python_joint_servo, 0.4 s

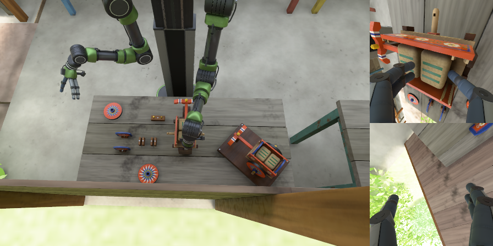R joints 67 -12 132 0 -72 -100, 333 -577 262, 78 -20 -59, 46 83 32, 126, tips 0 -75 146, 12 74 147, -12 74 147. L joints -12 21 90 3 -95 -162, 537 80 168, -43 -14 -89, 90 0 -44, 64, tips 0 41 145, 12 -40 146, -12 -40 147. Torso joints 728. Base. Camera 882 108 1302, -35 -3 -94, -3 100 -2
right.servo_j([1.162, -0.208, 2.311, 0.008, -1.249, -1.753])
right.gripper.move(0.126)
right.move_thumb(0.000, -0.075, 0.146)
right.move_index(0.012, 0.074, 0.147)
right.move_middle(-0.012, 0.074, 0.147)
left.servo_j([-0.217, 0.359, 1.575, 0.054, -1.665, -2.830])
left.gripper.move(0.064)
left.move_thumb(0.000, 0.041, 0.145)
left.move_index(0.012, -0.040, 0.146)
left.move_middle(-0.012, -0.040, 0.147)
torso.move(0.728)
base.move(0.000, 0.000, 0.000)

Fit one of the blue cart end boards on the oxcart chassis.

right.move_index(0.012, 0.074, 0.146)
left.servo_j([-0.217, 0.369, 1.578, 0.054, -1.678, -2.830])
left.gripper.move(0.063)
left.move_index(0.012, -0.040, 0.147)
